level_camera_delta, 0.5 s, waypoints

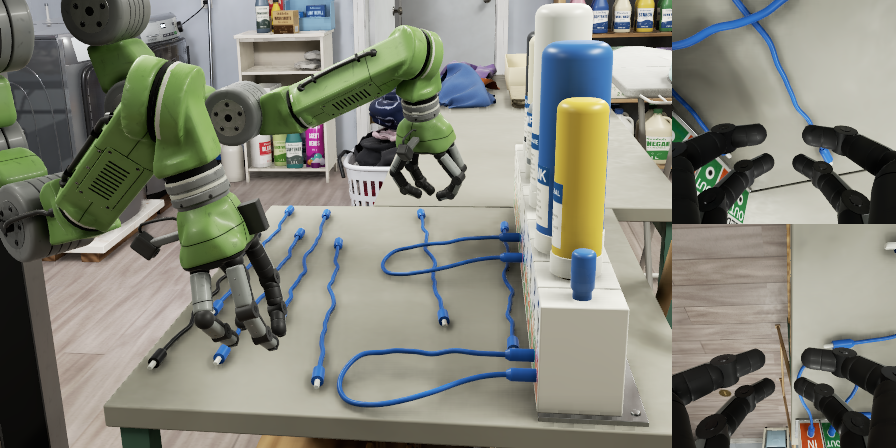R -95 365 810, 29 95 -5, 17 0 99, 26, tips 18 -21 130, 18 21 130, -18 16 147, -18 -16 147. L 151 386 1403, 15 96 25, -85 0 52, 26, tips 18 21 131, 18 -21 130, -18 -16 146, -18 16 147. Base. Camera 463, -1 29 96, 100 4 0

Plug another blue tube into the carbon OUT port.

R500500500500500500499t500501500i500500501m500500500r500500500 L483503556498442501499t500500500i500500500m500500500r500500500 B500500500
